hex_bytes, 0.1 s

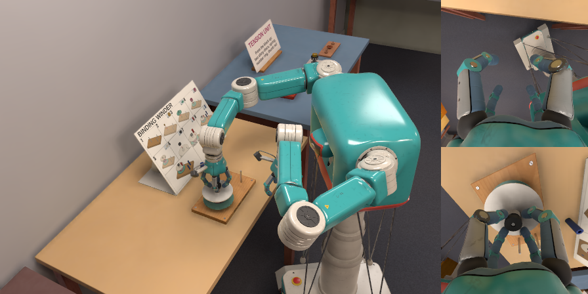R -93 1117 1182, 0 100 0, 9 0 100, 34, tips 0 -24 123, 24 0 123, 0 24 123, -24 0 124. L 121 1007 1029, -8 100 3, -36 -5 93, 69, tips 0 41 123, 41 0 123, 0 -41 123, -41 0 123. Base. Camera 1216, -4 62 78, 100 7 0

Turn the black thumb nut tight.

8068027FF7FF801579BA380080080080080080080080080080080080080080080080080080071E800800800800800800800800800800800800800800800
